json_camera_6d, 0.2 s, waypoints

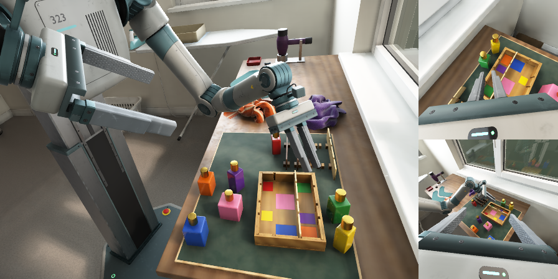R -89 -66 433, 75 16 64, 37 70 -61, 128. L 275 70 713, 38 92 0, -88 36 -30, 20. Camera 636, -15 -81 -56
{"right": {"position": [-0.089, -0.066, 0.433], "rotation": [0.545, -0.696, -0.468, 0.365, 0.699, -0.615], "gripper": 0.128}, "left": {"position": [0.275, 0.070, 0.713], "rotation": [0.279, -0.111, -0.954, -0.882, 0.364, -0.300], "gripper": 0.020}}

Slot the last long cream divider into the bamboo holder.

{"right": {"position": [-0.089, -0.066, 0.433], "rotation": [0.545, -0.697, -0.467, 0.365, 0.698, -0.616], "gripper": 0.128}, "left": {"position": [0.290, 0.061, 0.725], "rotation": [0.440, -0.164, -0.883, -0.757, 0.462, -0.462], "gripper": 0.020}}
